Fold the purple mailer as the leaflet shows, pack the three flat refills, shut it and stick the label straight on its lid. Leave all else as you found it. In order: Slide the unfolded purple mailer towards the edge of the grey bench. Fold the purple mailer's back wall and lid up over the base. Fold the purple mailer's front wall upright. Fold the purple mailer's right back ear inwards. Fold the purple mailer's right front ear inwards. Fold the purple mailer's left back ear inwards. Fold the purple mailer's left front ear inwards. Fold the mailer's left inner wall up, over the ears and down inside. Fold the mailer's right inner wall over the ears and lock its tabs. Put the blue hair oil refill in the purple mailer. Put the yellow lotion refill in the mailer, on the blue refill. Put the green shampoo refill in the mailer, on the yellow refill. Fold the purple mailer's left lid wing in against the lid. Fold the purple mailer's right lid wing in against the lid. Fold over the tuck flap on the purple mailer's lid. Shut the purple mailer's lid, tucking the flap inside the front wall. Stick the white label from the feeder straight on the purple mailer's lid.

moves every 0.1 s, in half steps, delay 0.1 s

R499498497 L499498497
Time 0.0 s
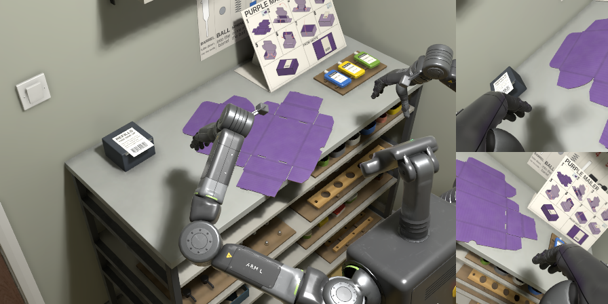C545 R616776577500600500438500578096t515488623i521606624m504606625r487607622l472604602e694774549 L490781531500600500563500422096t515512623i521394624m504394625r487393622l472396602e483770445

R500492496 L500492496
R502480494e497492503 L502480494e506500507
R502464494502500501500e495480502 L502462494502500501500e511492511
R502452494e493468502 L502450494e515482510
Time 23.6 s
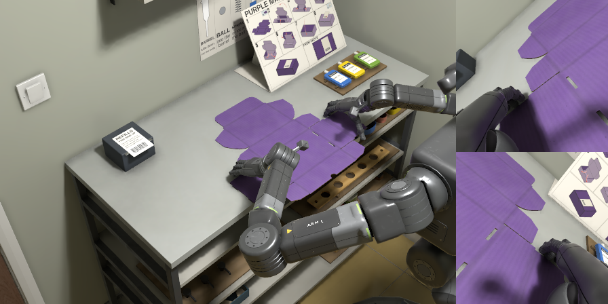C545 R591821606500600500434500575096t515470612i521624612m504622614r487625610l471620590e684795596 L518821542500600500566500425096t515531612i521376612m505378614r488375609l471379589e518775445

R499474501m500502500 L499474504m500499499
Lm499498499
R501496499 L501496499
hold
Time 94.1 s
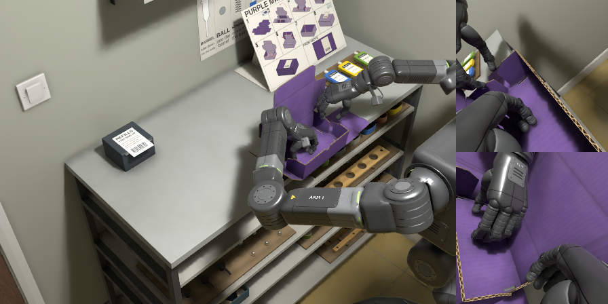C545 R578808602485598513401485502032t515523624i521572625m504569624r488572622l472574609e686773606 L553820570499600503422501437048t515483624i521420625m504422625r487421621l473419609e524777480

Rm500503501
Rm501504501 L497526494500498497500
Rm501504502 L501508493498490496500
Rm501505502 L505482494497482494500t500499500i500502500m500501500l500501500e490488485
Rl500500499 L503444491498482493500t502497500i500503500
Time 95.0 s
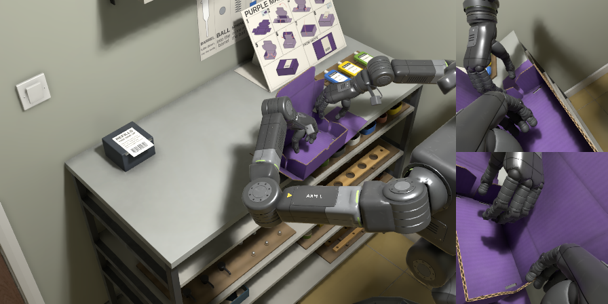C545 R578808602486598512401485502033t515523624i521572626m504570625r488571622l473573609e686773606 L553802568503600503430504429046t515483624i521422625m504423625r487422621l473420609e520768477

L451426449508498491500
Ri499496499m500505502 L434458430511498488500e481496412
L425484419515496487500e486506397
L419498414516494485500e493512390
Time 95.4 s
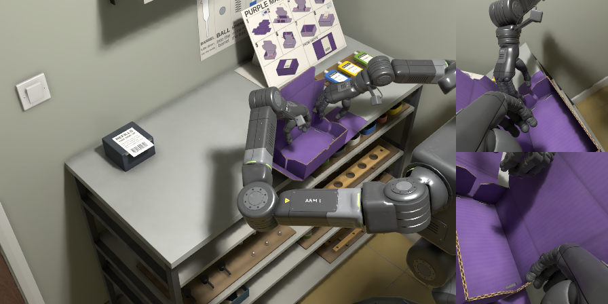C545 R578808602486598512401485502033t515523624i521572626m504570625r488571622l473573610e686773606 L543789557509599509432513428046t515484624i521423625m504423625r487422621l473420609e516766461

Rm501506502 L419500414515494484500e500512397
Ri500496499 L419500414515496484500e506508405
L422504417516496485500
R501506499 L431516428520496481500
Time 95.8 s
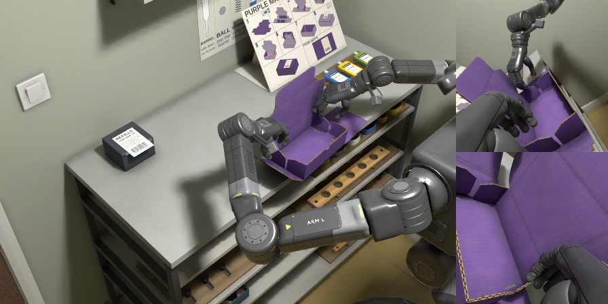C545 R578808602486598512401485502033t515523624i521572626m504570625r488571622l473573610e686773606 L527789541519596521436529428046t515484624i521423625m504423625r487422621l473420609e517768440

Ri499495499m501507501 L442532439525496476500
L456544454529496475500
L465552467527494476500t500501500i500498500m500499500r500499500l500499500
Rm501507502 L480570487522496482500
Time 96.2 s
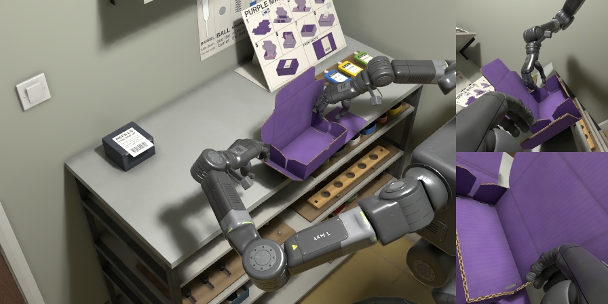C545 R578808602486598513401485502033t515523624i521572625m504570625r488571622l473573610e686773606 L516796530533586539445551434046t515484624i521423625m504423625r487422621l473420609e521775430

L496582504515498487500e514544508
Ri499494499 L515566519510500493500m500499500
L525534529501500499500t500502500i500498500m500498500r500498500l500498500
L529496530496502504500
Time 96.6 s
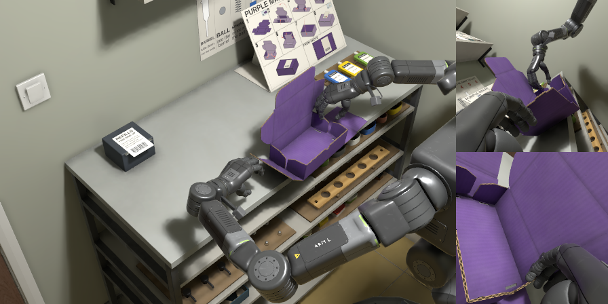C545 R578808602486598513401485502033t515523624i521572625m504570625r488571622l473573610e686773606 L516809531539578548451562439048t515485624i521421625m504422625r487421621l473419609e524782432

Rm501508502 L528470529489504509500t500503500i500498500m500497500r500497500l500497500
L524460525485504513500t500503500i500497500m500497500r500497500l500497500
Ri499493499 L522460523484504515500
L522466523485504513500t500504500i500496500m500496500r500496500l500499501
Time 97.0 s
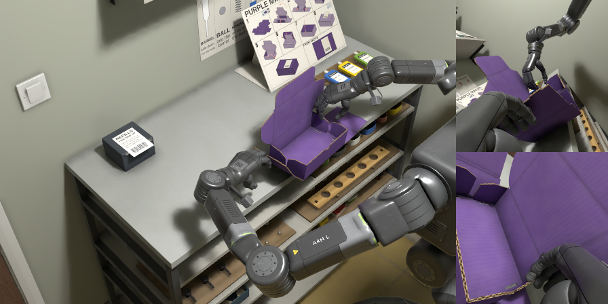C545 R578808602486598513401485502033t515523624i521572625m504570625r488571622l473573610e686773606 L521804537534586539445552435055t515488624i521418625m504418625r487418621l473415609e521778435

Rm501508503 L524468525486504512500t500502500i500498500m500498500r500498500l500498500
L524472525486506512500t500504500i500496500m500496500r500496500l501498501
L524474525488506510500t500502500i500499500r500498500l500497500
L526480524488504510500t500505500i500496500m500492500r500496500l500497499
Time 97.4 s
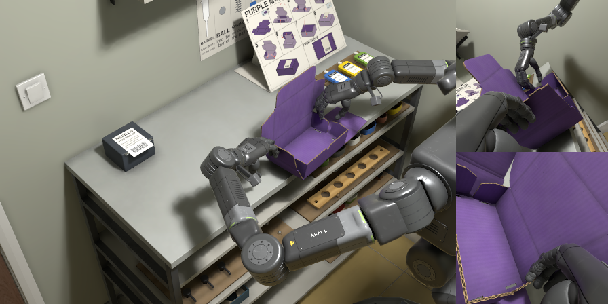C545 R578808602486598513401485502032t515523624i521571626m504569625r488571622l473573610e686773606 L525799541528591531439542433061t515491624i521414625m504417625r487414622l473412609e519775441

Rm501510502 L529484527489504512500t500501500i500499500m500494500r500499500l500499500e490480534
Rm502512502 L529486530488506513500t500505500i500496500m499490500r500496500l500496499
L534488534485506513500m499491500
Rm502513503 L541490541482504516500m499491500
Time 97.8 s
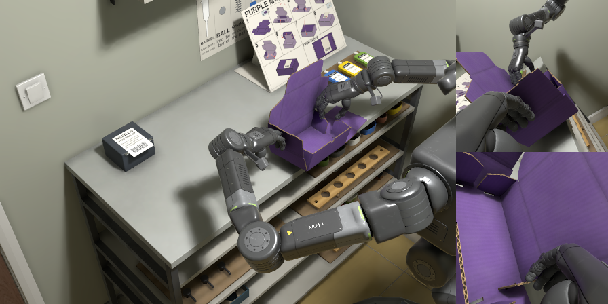C545 R578807603486598513401485503032t515523624i521573626m503567624r488571622l473573610e686773606 L530795547521595522434530432072t515496624i521410625m504409625r487410622l473408608e517771448

Ri499492498m502514503r500501500 L546492545481502518500
Ri499491498m503515503 L543498539486500515500
Ri499490498m503516503 L534504528490496510500t500499500m500499499
Rm503517504 L531516523490496507500
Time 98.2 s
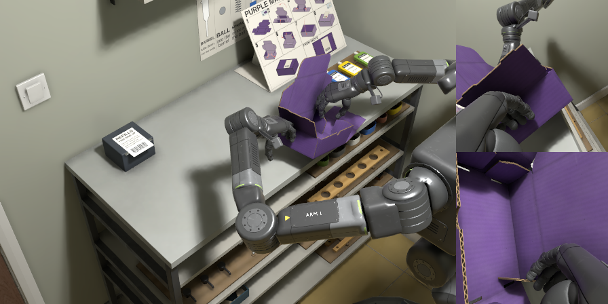C545 R578807603485598513401485503033t515523624i521574625m503567624r488571622l473573610e686773606 L536794553512598514432518429071t515497624i521410625m504412625r487409622l473408608e516768457

Ri500489498m503518504 L529524524489498509500t500498500i500501500m500495500r500502500l500501500
Ri500488498 L528528529488500510500m499492500
R498512487497494497500i500486498m504520504r500502500 L525528532488500510500m499489500
Rm504521504 L521522528488500508500m498486500r500498500
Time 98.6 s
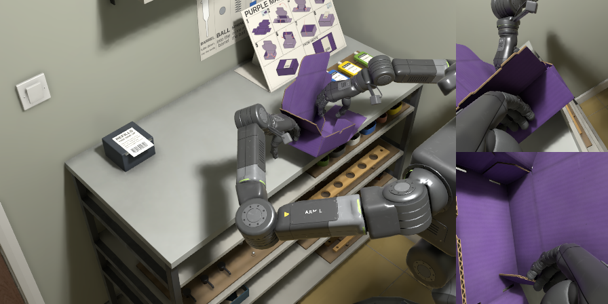C545 R578807604485598514401485504033t515523624i520575625m503566624r488571622l473573610e686773606 L539797555508599511433513427066t515496624i521411625m505419625r488413622l474412609e517768461

Ri500484497m504523504 L516514521m498483500r500496500
Ri500483497m504525505 Lm497481500r500495500
Ri500482496m504526505r499502500 Li500500501m497479500r500494500
Ri501481496m505527505 Lm497478499
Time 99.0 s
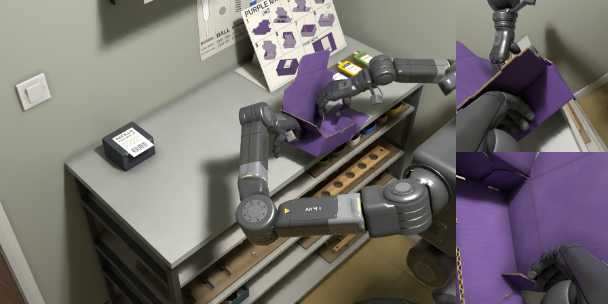C545 R578806604485598515401484504033t515523624i520576626m504565623r488571622l473573610e687773606 L539798557506599509433511426065t515495624i521411625m505419625r488414622l474413610e517768462

Ri501480496m505529505 L509510511m496476498r500494499
Ri501479496m505530505 L503508503m496475498r500493499e497488506
Ri500478495m505531505r499502500 L494504495m496474498e497488500
Ri500478495m505533505 L488500489i500500499m496475497r500494500
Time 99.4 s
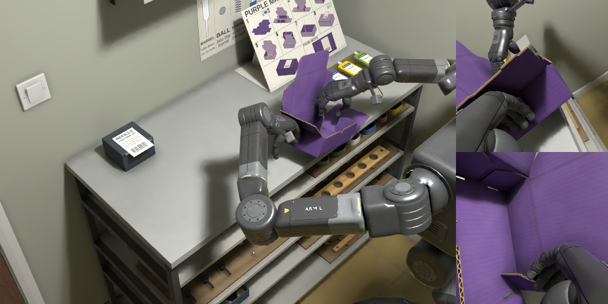C545 R579806604485598515401484504032t515523624i521575626m505565623r487572622l473573610e687773606 L538798555506600507433509426069t515495624i521412626m503411625r488407621l474413610e516767461

Ri499477495m504534505 L485496486m496478497r500499500
Ri499476494m504535505 L482494484m498482498r500503500
Ri499476494m503536505 L478494480501502499500m499487498r500504500
Ri499476493m503536504 L475496474503502497500m500492499
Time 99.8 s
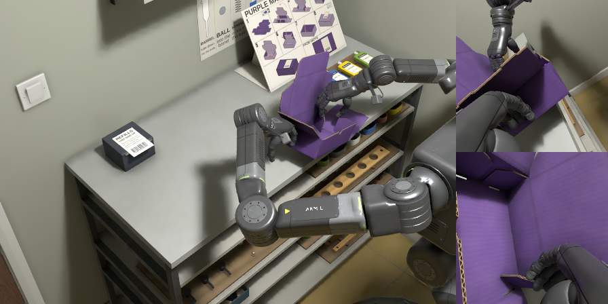C545 R578807603485598514401484503032t515523624i522574626m505566624r487573622l473573610e686773606 L534798552505600507432508427075t515495624i521412625m502400625r488409621l474412610e516767458

Ri499476493m503536503r501499500 L470502467507500493500t500499500i500501500m502504500r500503500l499497499
R498510493m502535501 L466508460511500488500t500498501m502502501r500502500
Ri498477493m502533501 L463510455514500485500t501491501i500505501m501502501r500502500l499498500
Ri496478493m502527500r500499500 L461512453514500485500t501484499i500509500m500502500
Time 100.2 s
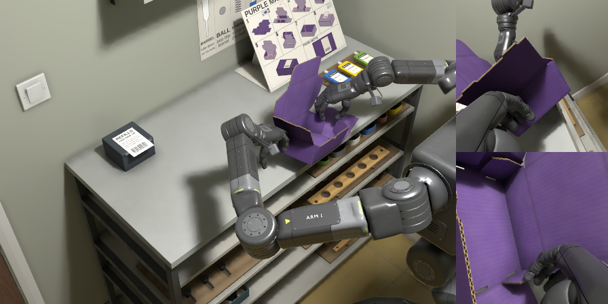C545 R578809602486598512401486502037t515523624i521551620m506600627r488572622l473573610e686773606 L527799543514598514434520428066t515490625i521415626m504403626r488412621l473411609e516769448

Rt500503500i499508503m498489499 L461512453515500487500t501479498i500511500m500505500r500501500l499499500
Rt501512498i500513505m498474498 L463516452516498485500t501479496i500511499m500509500r500502500l500501500
Rt502522494i500507503m498472497 L461520451518496484500t499511501i500496500m500511500r500503500l500503500e512510446
Rt502523492i500497499m500482497 L458526448521494481500
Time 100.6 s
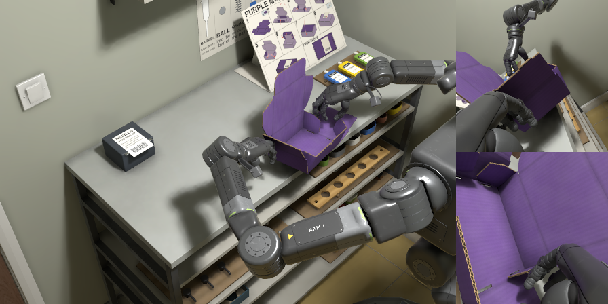C545 R578809602486598512401486501013t516539620i520561624m504574625r488572622l473573610e685773606 L519803534524594526438535430047t515479624i521421625m504414625r488415621l473413609e519772438

Rt499488503i500510502m500494500 L457530446523492481500t499515502i500494501m500506500r500504500
L457534446523492481500t500504500i500499500l500502500
R503494500t499479505 L467526459518494484500
R503486500t500489501 L485512478
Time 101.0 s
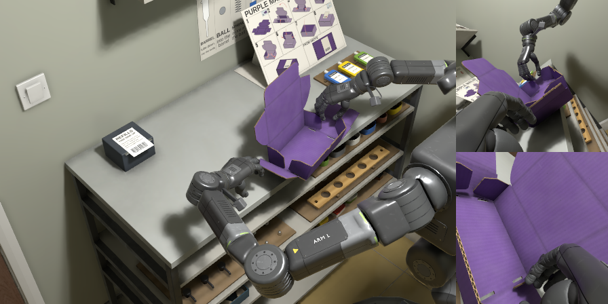C545 R578808602486598512401486501032t515524625i521571626m504571625r488572622l473573610e686773606 L511808526533585541447553434055t515488625i521418625m504418625r488418621l473416609e522776429

R504476498t500496500
R507470495t500499500
R511464491t500501500
R515456487 L503498500
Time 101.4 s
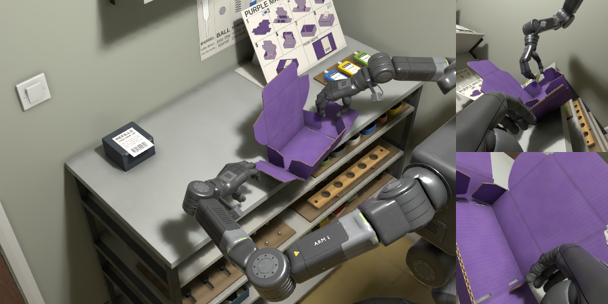C545 R579802601486598512401486501034t515522624i521571626m504571625r488572622l473573610e686771607 L512808526534585541447553434055t515488625i521418625m504418625r488418621l473416609e522776429

R514460488t500501500
R510478493
hold
hold
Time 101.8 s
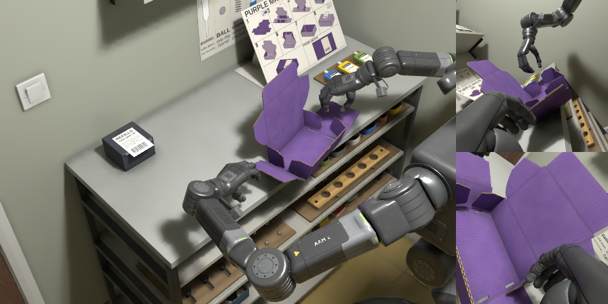C545 R580798599486598512401486501034t515522624i521571626m504571625r488572622l473573610e686769607 L511808526533585541447553434055t515488625i521418625m504418625r488418621l473416609e522776429

hold
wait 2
R506498500
hold
R506498500
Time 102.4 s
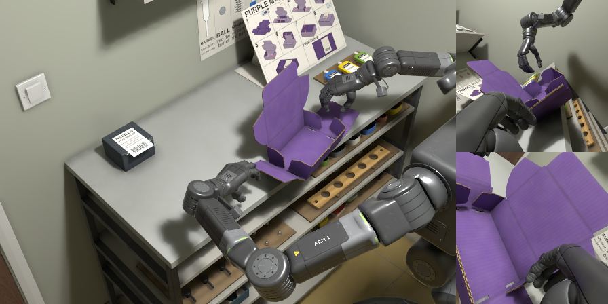C545 R581798600486598512401486501034t515522624i521571626m504571625r488572622l473573610e687769607 L511808526533585541447553434055t515488625i521418625m504418625r488418621l473416609e522776429

hold
hold
R512500522497514494500t500499500i500501500m500501500r500501500l500501500 L507480493494486503500t500499500i500502500m500502500r500502500l500501500
R523502543495526490500t500498500i500502500m500502500r500502500l500503500 L511462485488474508500t500497500m500501500r500504500l500504500
R529502557492534488500 L515450481485466510500t501487498i500507499m500504499
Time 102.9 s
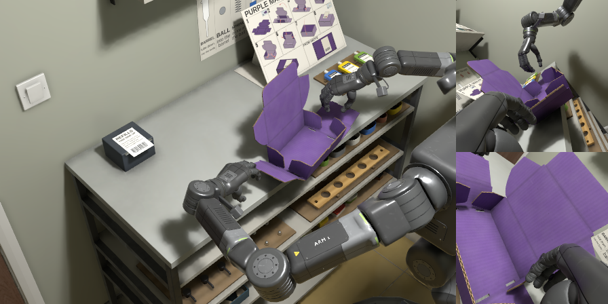C545 R582798602490599512401489507035t515522624i521572626m504571625r487572622l473574610e687768608 L512807525530587540450550429054t515488625i521419625m504419625r488419621l473417609e523772423

R528504556492534488500t500498500i500502500m500502500r500502500e504484504 L519452485485466510500t500496500i500504500m500504500r500504500l500503500
R518508555491534486500t500498500m500502500r500502500l500502500e490488505 L527458495485466508500t500497500i500503500m500503500r500502500l500502500
R506514552491532486500i500502500 L533466503483468506500t500493499i500505500m500504500r500503500l500503500
R488520549488530486500t500497500i500503500m500503500r500503500l500503500 L540472510482468505500t500501500i500500501m500501500
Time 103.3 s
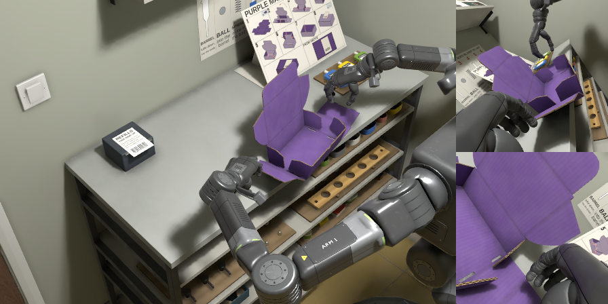C545 R587800614502600506406500533040t515519624i521574626m504574626r487575622l473577610e686766608 L516797523514593534468537413040t515479624i521425625m504424625r488423621l473421609e525762414

R476524546487530485500t500498500i500502500m500502500r500502500l500501500 L544476514483466503500t500497500i500502500m500502500r500502500l500502500
R466528540485530484500t500496500i500504500m500504500r500504500l500503500 L546476515483466503500t500503501i500500501
R460534537487528485500t500498500i500502500m500502500r500502500l500502500 L546476515483466503500t500500501i500502500m500502500r500502500l500502500
R464542530487524488500t500496500i500503500m500503500r500503500l500504500 L546476518483466503500t500497500i500503500
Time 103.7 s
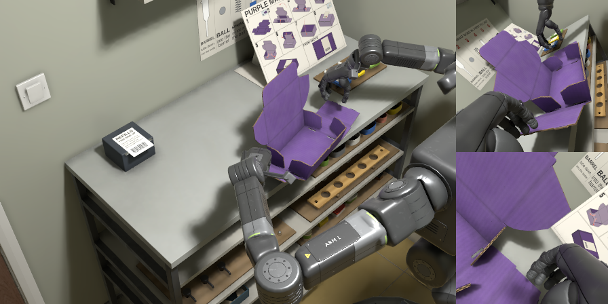C545 R582806622512599495414513550046t515516624i521578626m504578626r487578622l473580610e673768608 L524794525505597525486526404038t515479624i521426626m504426625r488425621l473423609e524758413

R471548522490520490500 L542478517485468502500t500499500i500501499
R483552512t500498500 L527484512490478502500m500501500
R494550500 Li500499500
R508532491 Lt500501500
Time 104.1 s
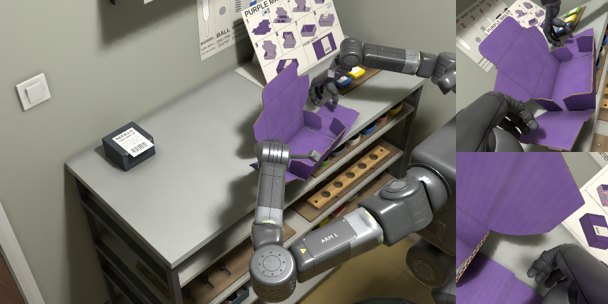C545 R576816626517598487421521558051t515514624i521580626m504580626r487580622l473583610e666771607 L530790527500599517503517402036t515478625i521428625m504427625r488427621l473424609e522759419

R516510485501500501500
R523498484500506500500
R529498481500512500500
R529498478500514500500e527496503
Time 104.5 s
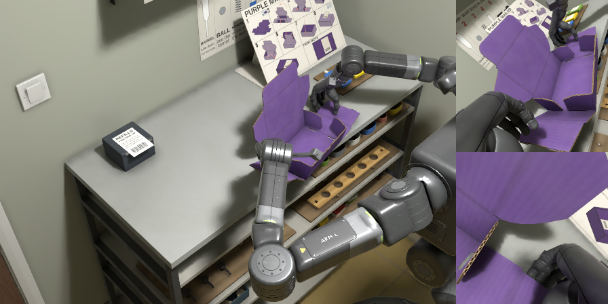C545 R580819622516598487423521561051t515513624i521580626m504580626r487580622l473583610e670773607 L530790527500599517503517402036t515479625i521427625m504427625r488427621l473425609e522759418

R528498479500514500500
R528498479500514500500
R527498476500514500500
R526498475500514500500
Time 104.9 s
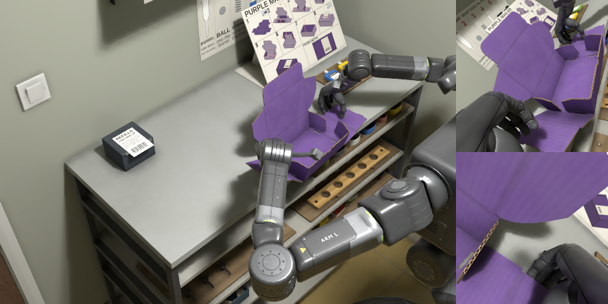C545 R585819619515598486429520567051t515513624i521580626m504580626r487580622l473583610e675772607 L530790527500599517503517402037t515479625i521427625m504427625r488427621l473425609e522759418

R525498476500514500500
R516498485
R507494495
R501476501499498499500
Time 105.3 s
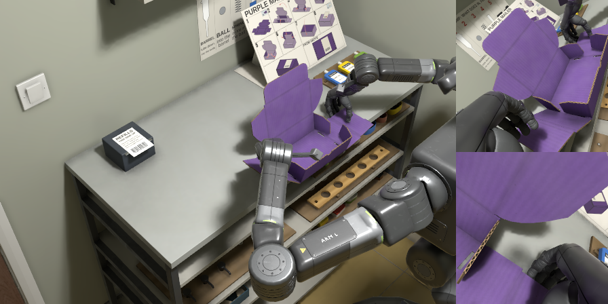C545 R588818615514598485434520573051t515513624i521580626m504580626r487580622l473583610e677773607 L530790527500599517503517402037t515479625i521427625m504427625r488427621l473425609e522759418

R503452503499494499500
R518428492500484500500
R536422482500474500500
R532442483500480500500
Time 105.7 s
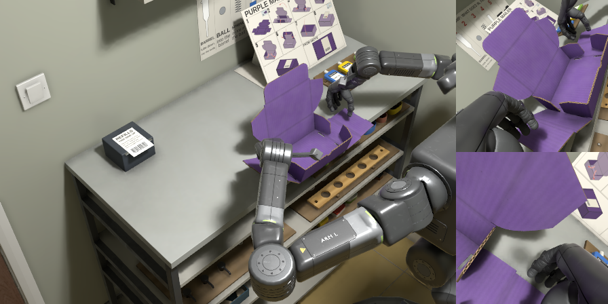C545 R590808614515598486429521568051t515513624i521580626m504580626r487580622l473583610e680768608 L530791527500599517503517402037t515479625i521427625m504427625r488427621l473425609e522759418

hold
hold
hold
hold
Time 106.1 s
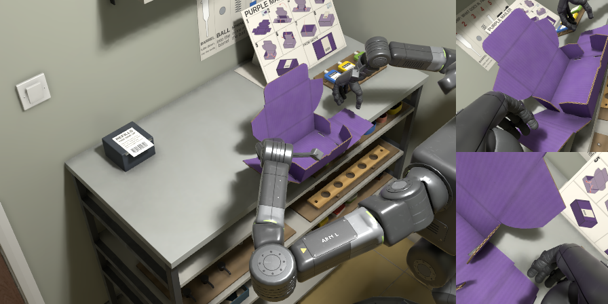C545 R593803613516598487425521563051t515513624i521580626m504580626r487580622l473583610e682767608 L530790527500599517503517402037t515479625i521427625m504427625r488427621l473425609e522759418

hold
R501488487502484504500t500502500i500499500m500499500r500499500l500499500 L532508516493494505500i500501500m500501500r500501500l500501500
R501480476503468508500t500503500i500497500m500497500r500497500 L559518533486488506500t500499500m500499500r500502500l500502500e475524575
R500476473505462510500t500505500m500498500l500497500 L574524547485484508500t500494499i500503500m500501500
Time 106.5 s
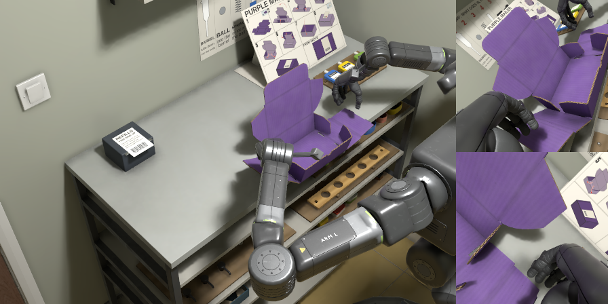C545 R593802611515598489421519558050t515514624i521579626m504579626r487580622l473582610e683766608 L533792529498599514506514401036t515479625i521428625m504428625r488427621l473425609e520762425

R500476473503462508500t500502500m500498500l499500500e518490501 L571526547488484508500t500499500i500501500
R499476472503462508500t500503500i500497500m500498500r500498500l499497500e516488501 L564532546492490506500
R497478470503460508500t501507499i500495499m500497499r500497500l500496499 L555536540496496504500
R492480468502460510500t500501500i500498500m500499500r500498500l500498499 L535526524
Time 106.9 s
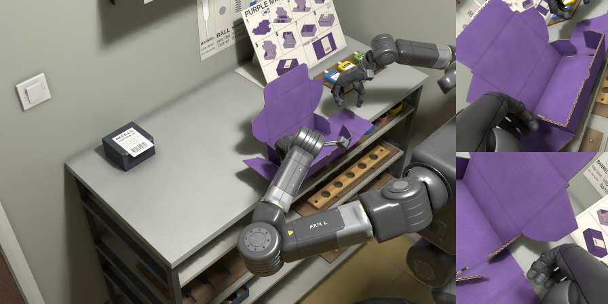C545 R592797605511599496406512531040t515520624i521575625m504576625r487576622l473578609e686765609 L548799539493600505514506401033t515477625i521429625m504429625r488429621l473426609e517769445

R488482469502460510500t500505499i500497499m500498499r500498500l500498500 L514510508
R483486468502462507500t500499500i501500500m500498500
R478490468500462506500t500502500i500498500m500499500r500498500l500497500
R472494469500460506500t500499501i500500501m500499501l500498500
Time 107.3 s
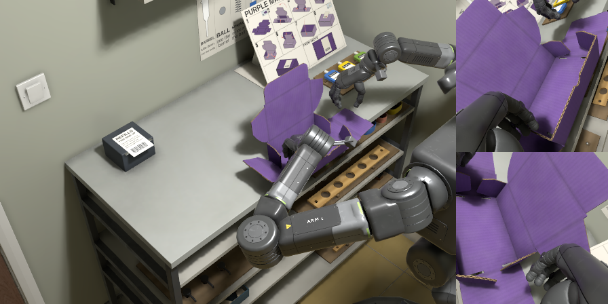C545 R589795599506600499400506504036t515522624i521573625m504574625r487574622l473576609e684765609 L549801540492600505514506401034t515477625i521429625m504429625r488429621l473426609e517771447

R468496470500460506500t500502500i500499500
R466498469500460506500t500507499i500496500m500498500r500499500l500499500
R465500470500462506500t500501500i500499500m500498500r500499500l500499500
R463500469499460504500t500498500r500499500l500499500
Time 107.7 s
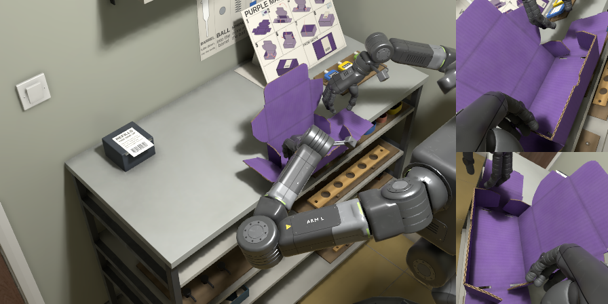C545 R581795594503600501403503476030t515526624i521570625m504572625r487573622l473575609e677767608 L549801540492600505514506401034t515477625i521429625m504429625r488429621l473426609e517771447

R463500469500460503500t500497501i500501500m500498500r500498500l500499500
R463500469502460504500t500499500r500499500l500499500
R463502469500462506500i500499500r500499500l500498500
R462506470499462504500t500501500r500499500
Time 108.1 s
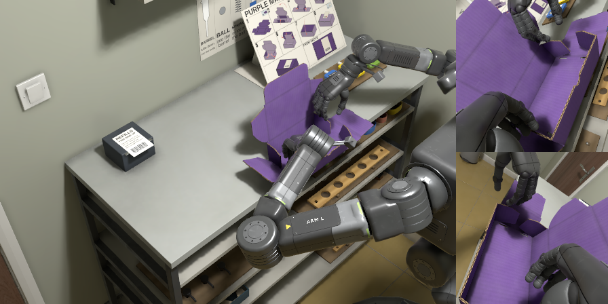C545 R575795588500600502412501453033t515523624i521571625m504570625r488571622l473574609e667769607 L549801540492600505514506401034t515477625i521429625m504429625r488429621l473426609e517771447

R465516470499462504500i500499500
R472548477500470503500
R484582485500480503500e485534486
R495596493 L503498500
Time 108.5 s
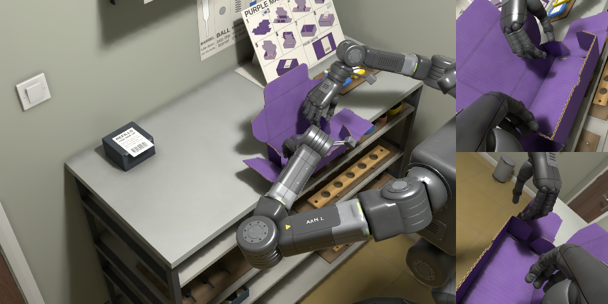C545 R567802583498600501425499433031t515524624i521570626m504570625r488570622l473572609e659774605 L549801540492600505514506401034t515477625i521429625m504429625r488429621l473426609e517771447

R501588499
R501566499
R501546499
R501534499
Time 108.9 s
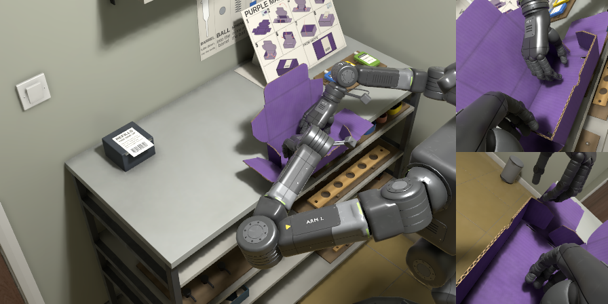C545 R567819583497600500427498432031t515524624i521570626m504570625r488570622l473572609e660780602 L549801540492600505514506401034t515477625i521429625m504429625r488429621l473426609e517771447

R501530499
R504530498
hold
Ri500499500
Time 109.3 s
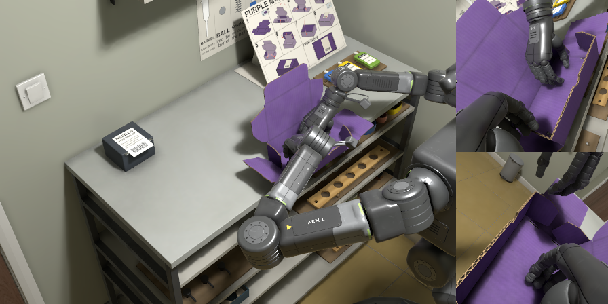C545 R567820582497600502427499432032t515523624i521570625m504570625r488570622l473572609e660780602 L550801540492600506514507401034t515477625i521429625m504429625r488429621l473426609e517771447

Rt500505499i500497499m500498499
Rt500507499i500496499
Rt500508499i500495499
Rt501510499m500498500
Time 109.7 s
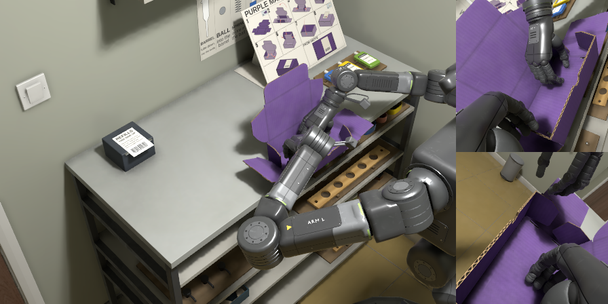C545 R567820583497600502427499432030t515523623i521568625m504569625r488570622l473572609e660780602 L550801540492600506514507401034t515477625i521429625m504429625r488429621l473426609e517771447

Ri500496500 L495500506
hold
Rt501507499i500499500
Rt500506500m500501500
